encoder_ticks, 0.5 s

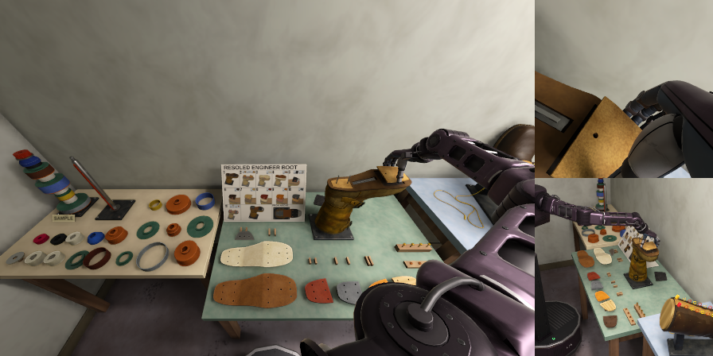R joints 64 98 -73 61 104 -47 -10, 339 -692 345, 0 0 -100, 87 -50 0, 75, tips 12 -11 103, 18 76 105, 4 76 105, -10 75 102, -23 71 92. Torso joints 704. Base. Camera 123 -46 754, 66 -38 -65, -50 -87 0
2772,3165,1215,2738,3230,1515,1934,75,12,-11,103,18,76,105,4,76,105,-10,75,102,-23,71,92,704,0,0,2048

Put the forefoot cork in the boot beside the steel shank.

2767,3116,1242,2681,3178,1463,1945,60,12,-1,106,18,69,105,4,74,105,-10,74,102,-23,71,91,704,0,0,2048
